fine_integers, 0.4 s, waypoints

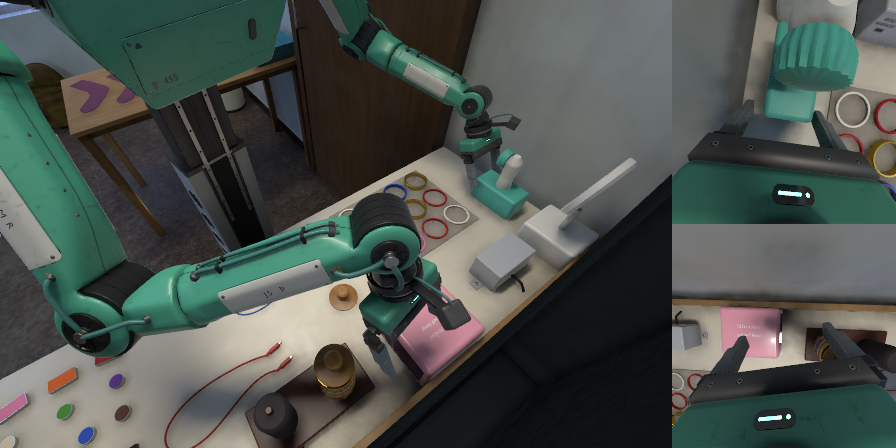R 584 -34 1005, 35 1 -94, 1 -100 0, 110. L 443 535 859, 49 -9 -87, -19 -98 -1, 86. Base. Camera 634 -213 1479, -47 42 -78, 70 71 -5
58369,-3441,100463,-30900,-204,-5510,11000,44342,53540,85870,29810,-2826,7986,8600,0,0,0

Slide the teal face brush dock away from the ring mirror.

58368,-3447,100458,-30901,-205,-5506,11000,44364,53521,85878,29815,-2823,7981,5800,3,-2,1
